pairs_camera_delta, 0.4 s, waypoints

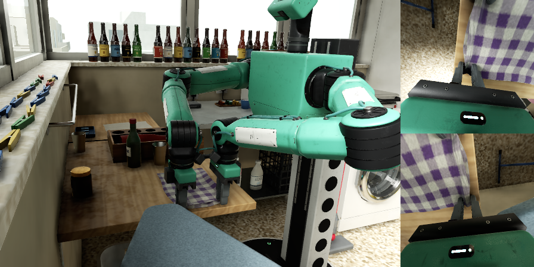R -54 198 868, -4 95 32, 34 31 -89, 17. L 63 190 912, -5 94 33, -34 -33 88, 19. Camera 450, 3 -96 -28

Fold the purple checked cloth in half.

R: position x=-2 y=+1 z=+5 rotation rx=+0.7 ry=+0.0 rz=+0.1 grip=-6 | L: position x=-1 y=+1 z=+5 grip=-6
